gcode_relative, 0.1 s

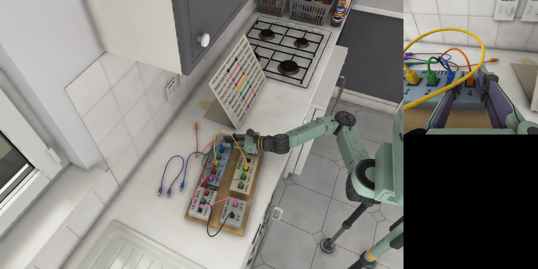R 801 -89 78, 96 2 -29, 3 -100 2, 26. Base. Camera 572 707 1197, 25 -56 -79, -94 -34 -6

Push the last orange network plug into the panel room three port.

G91 G1 X-4.6 Y0.1 Z1.1
